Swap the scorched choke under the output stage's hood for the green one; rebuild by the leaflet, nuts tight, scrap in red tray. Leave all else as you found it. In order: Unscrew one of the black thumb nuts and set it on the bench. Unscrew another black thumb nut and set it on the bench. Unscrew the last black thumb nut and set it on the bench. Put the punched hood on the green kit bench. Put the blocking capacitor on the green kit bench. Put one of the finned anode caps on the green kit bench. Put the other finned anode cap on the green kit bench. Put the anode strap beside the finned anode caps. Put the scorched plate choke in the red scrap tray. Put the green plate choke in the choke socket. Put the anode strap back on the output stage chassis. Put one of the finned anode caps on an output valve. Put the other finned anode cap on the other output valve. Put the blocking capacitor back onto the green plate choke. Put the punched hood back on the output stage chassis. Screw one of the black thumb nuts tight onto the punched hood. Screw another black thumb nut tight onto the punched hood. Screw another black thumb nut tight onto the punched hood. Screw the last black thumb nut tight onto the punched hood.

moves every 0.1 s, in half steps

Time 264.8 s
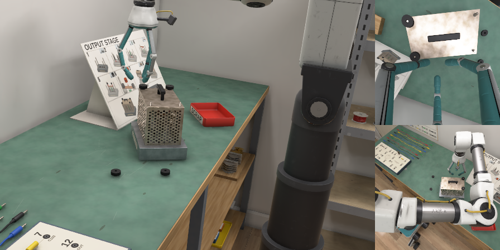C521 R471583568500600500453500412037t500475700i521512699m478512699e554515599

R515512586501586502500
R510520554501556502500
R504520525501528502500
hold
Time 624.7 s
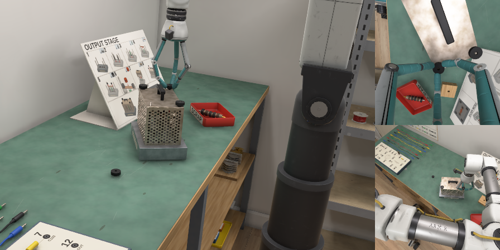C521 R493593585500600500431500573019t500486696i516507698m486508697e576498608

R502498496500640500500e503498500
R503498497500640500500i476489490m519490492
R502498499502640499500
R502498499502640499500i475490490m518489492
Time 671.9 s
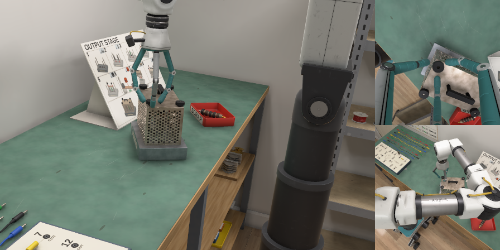C521 R481593543500600500476500597039t500474699i522513700m477513700e546502600

R500498497500360500500
R500498497500362500500t500502500i497499500m503499500
R502498496500362500500i496498499m504498499
R502498496500360500500t500509498i488493497m512493497
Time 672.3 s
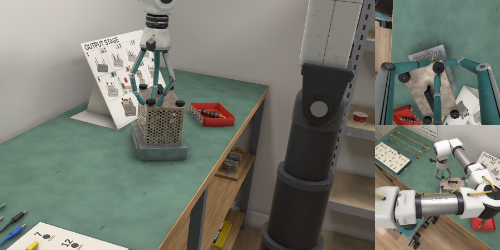C521 R481593543500600500413500549035t500476699i520512699m479512699e546500600

R503498497500360500500t500501500i499499500m501500500e498484501
R502496499500368500500t500506498i493496498m507496498
R503496497500404500500t500509497i487491495m513494495
R503498497500446500500t500518494i477485490m523487491
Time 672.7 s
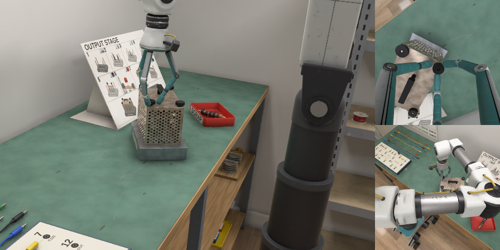C521 R481593543500600500403500477022t500484697i515510698m484508698e545498600

R503498497
Ri479486491m523489491
hold
Rm523490491
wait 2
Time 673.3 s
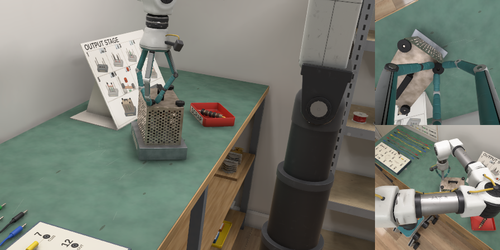C521 R481593543500600500405500468019t500486696i514510698m484507698e545498600

R503498497500546500500
R503498497500590500500
R503498497500626500500
R503496497500636500500
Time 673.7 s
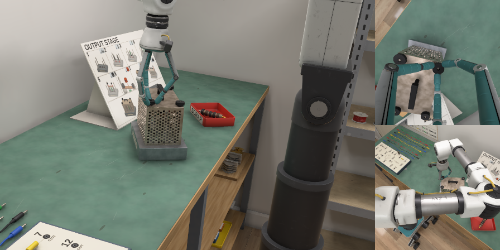C521 R481593542500600500401500516019t500486696i515508698m486508698e545499600

R503498497500640500500i477489491
R503498497500642500500i476490490m521487491e506508501
R503498497500642500500i475491490m520487491
R503498497500642500500
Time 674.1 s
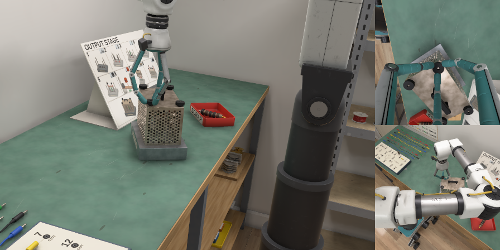C521 R481593542499600500444500583019t500486697i516508698m486508698e546501600

R503498497500642500500i474492490
R504498499500642500500
R504498499502642499500
R504498499502642499500e507508502
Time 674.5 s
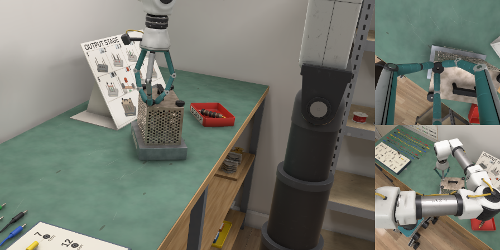C521 R481593542500600500522500598019t500485697i515508698m486507697e547503600

R504498499500642500500
R506498501500640500500i475493490m519489492
R507498499500640500500
R507498499499642498500
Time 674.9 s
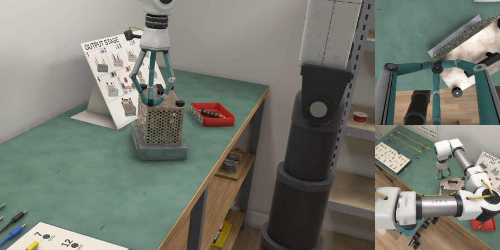C521 R481593543499600500586501551019t500484697i514508698m485505698e547505600

R506498498499642498500
R507498497500642500500t500515495i478493492m521492492e508510501
R507496497502642499500e504508499
R506496495502642499500e504510499
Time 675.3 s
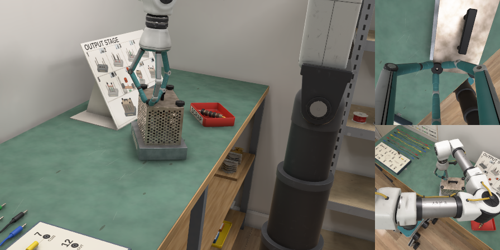C521 R481593543499600500596501472019t500484697i512509697m484505698e548507599

R506498495500640497500i480492492m523492491e506516498
R506498495499640498500e507514499
R505498496500640500500
R505498496500642500500
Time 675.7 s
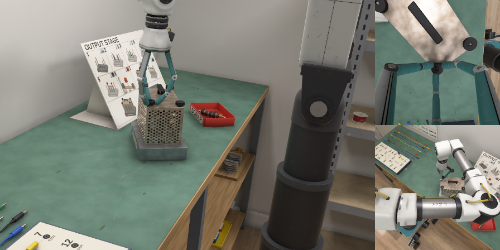C521 R481593543500600500546500411019t500485697i512509697m483505698e549509599

R505496496500642500500
R503496495500642500500t500513496i481490493m525492491
R503498495500642500500
R503498495499634498500t500509497i486491494m520494493e506512498
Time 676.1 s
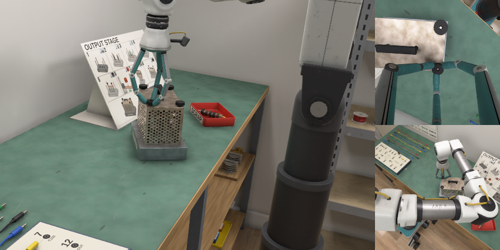C521 R481593543499600500466500406019t500486697i512510698m483507698e550513598

R503498495499596498500t500503499i495497498m506497498
R502496496500554500500t500499500i500501500m499499500
Rt500498500m498500500
Rt500498500i501501500m498500500
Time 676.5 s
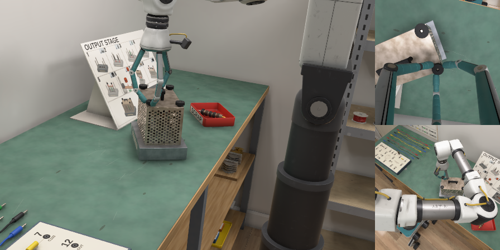C521 R481593542500600500438500422024t500484697i514511698m481507698e550514598

Rt500498500i501501499m498500500
Rt500497500i502502499m498501500
Rt500498500
Rt500497501i504501501m499503500
R502498496500476500500t500495502i505501502m499503501
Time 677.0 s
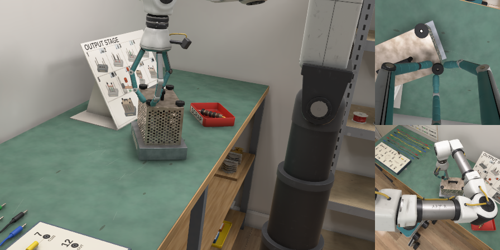C521 R481593543500600500438500422029t500481697i516513697m479509698e550514598

R502498496500432500500t500495502i505500502m499503501
R502498499500392500500t500496502i504500501m499503501
R502498499500370500500t500498501
R502498499500364500500
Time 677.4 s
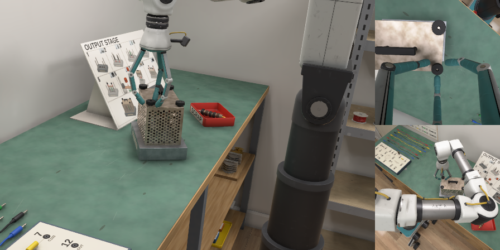C521 R481593543500600500483500401037t500475699i522513699m478512699e550512598

R502498496500362500500t500499500
R502498496500360500500e497478505
R500498497501360502500
R500498497501360502500
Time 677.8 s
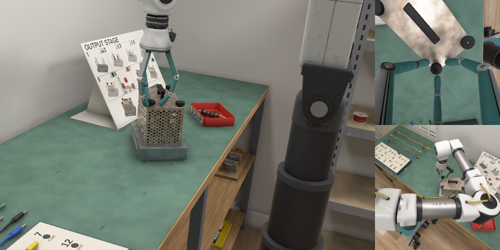C521 R481593542500600500560500420038t500474699i522513699m478513699e549509599

R503498497500360500500
R502496496500360500500
R502498496500360500500
R500498497500360500500
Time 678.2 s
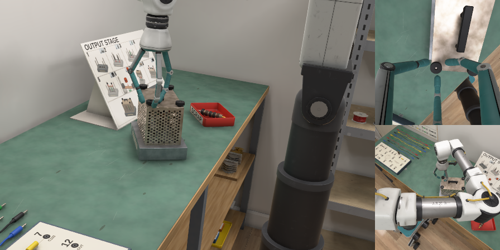C521 R481593542500600500599500488038t500474699i522513699m478513699e548507599

R500498497500360500500
R502498499500362500500e501484504
R502496499500362500500
R503498497500360500500
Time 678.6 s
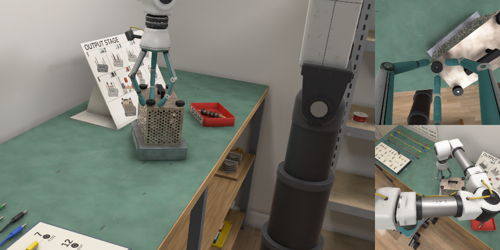C521 R481593543500600500577500564038t500474699i522513699m478513699e547505599

R502498496500360500500
R502498496500360500500
R500498497500360500500e501484504
R500496497500360500500
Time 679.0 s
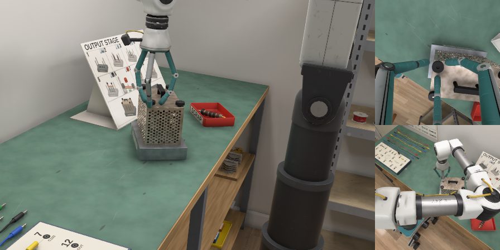C521 R481594542500600500506500600038t500474699i522513699m478513699e546503600

R500496497500360500500
R502498496500360500500
R503498497500362500500
R502498499500362500500m501500500e504486505
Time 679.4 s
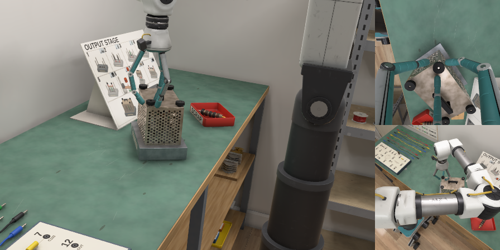C521 R481593542500600500431500573038t500474699i522513699m478513699e546501600

R502498499500360500500t500506498i493496498m507496498
R500498497500360500500t500502500i498499500m502499500
R500496497500360500500t500503499i496498499m504498499
R502498496500384500500t500507499i491495498m509495498
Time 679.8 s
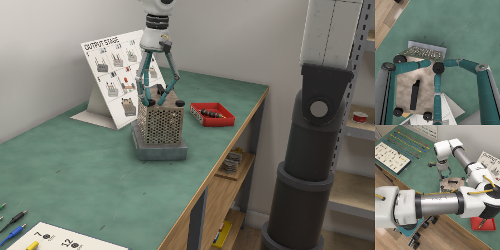C521 R481593543499600500400499500031t500477699i519511699m482511699e545499600

R502498496500426500500t500516495i481489493m519489493
R502498496500466500500t500499501i503501501m498501501
Rt500496502i501500501m500501501
Rt500503500i492494498m510497498
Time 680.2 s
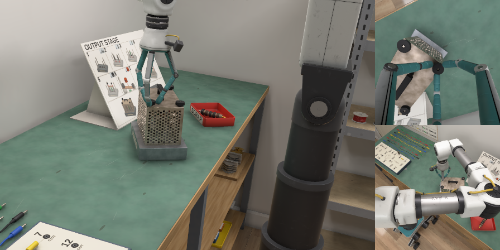C521 R481593542500600500405499468025t500481699i516510698m483509699e545499600

Rt500515496i481488493m521489493
Rt500519493i476486490m526486489
Rt500512496i480489492m521489492
Rt500508497i484492494m517492494
hold
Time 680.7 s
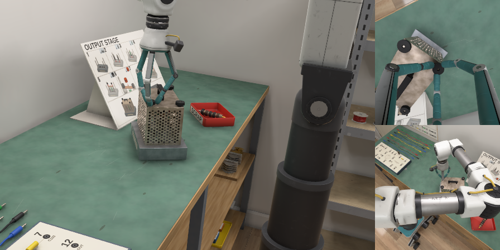C521 R481593542499600500405499468019t500485697i514508698m484507699e545499600

R503498497502524499500m518492493
R503498497502568499500t500509497i483491493e505500503
R503498497500608500500
R503498497500630500500t500511497i479491492m520488492
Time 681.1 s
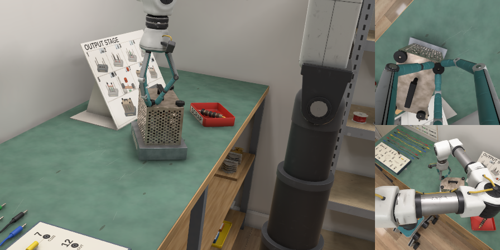C521 R481594542500600500400500508019t500486697i516506698m486510699e545499600

R503498497500636500500t500513495i475492490m521485490
R503498497500638500500i473492490m522484490
R502498499500640500500m521483490e506508501
R503498500500640500500i473493490
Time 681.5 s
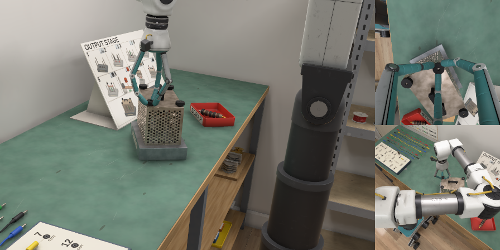C521 R481594542500600500436500577019t500486697i516505698m487509698e546501600

R503496500500640500500m521483490
R504498499500640500500i472494489m520483490
R504498499500640500500
R506498501500640500500i472495489
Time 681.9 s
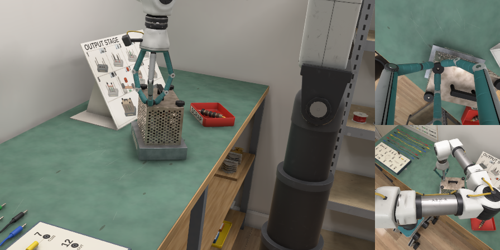C521 R481594542500600500512500599019t500485697i515505698m486508698e546503600

R506498501502640499500e510510502
R507496499502640499500t500515495i472496490
R506498498502640499500
R507498497500640500500
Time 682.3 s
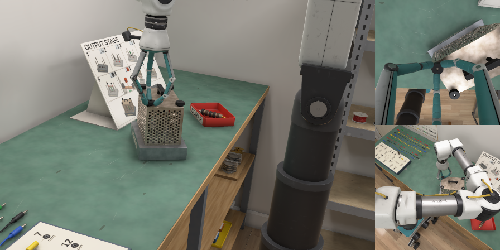C521 R480594543500600500581500559019t500484697i514506698m485506698e547505599

R507496497500640500500e508510501
R507496497500640500500i475495491m522488491e508510501
R507496497500640500500i477492491m524493491e508510501
R508496494500640500500i480490491m526495491e507512499
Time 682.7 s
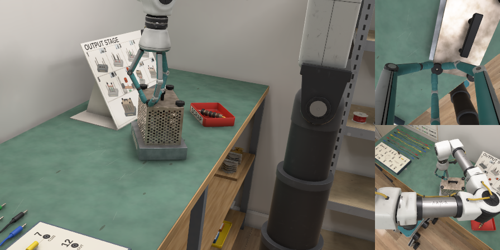C521 R481594543499600500598501482019t500484697i510510698m483502698e548507599

R508496494500640500500e507514499
R505496493499640498500i481488491m527496490e507514499
R505498493499640498500e507514499
R505496493500640500500
